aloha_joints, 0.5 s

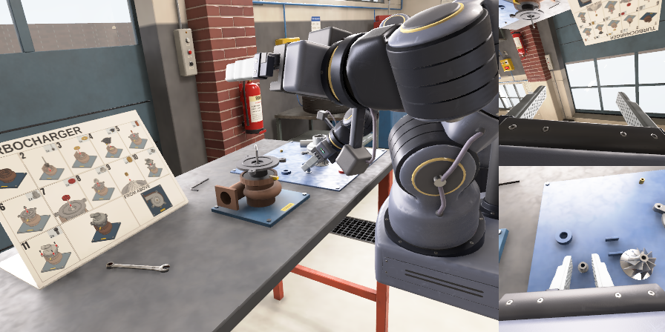R joints 26 48 37 134 36 -59 122, 477 -153 25, 74 0 -67, 0 -100 0, 30. L joints 23 -40 -50 124 51 80 52, 213 385 351, 94 -34 -7, 35 90 27, 110. Torso joints 516. Base. Camera -55 775 394, 61 -73 -32, -78 -61 -10
[0.408, -0.692, -0.867, 2.156, 0.887, 1.397, 0.914, 1.00, 0.445, 0.839, 0.652, 2.331, 0.628, -1.034, 2.135, 0.27, 0.516, 0.000, 0.000, 0.000]

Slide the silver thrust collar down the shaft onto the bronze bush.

[0.408, -0.692, -0.867, 2.156, 0.887, 1.397, 0.914, 1.00, 0.446, 0.842, 0.650, 2.331, 0.624, -1.036, 2.136, 0.08, 0.516, 0.000, 0.000, 0.000]
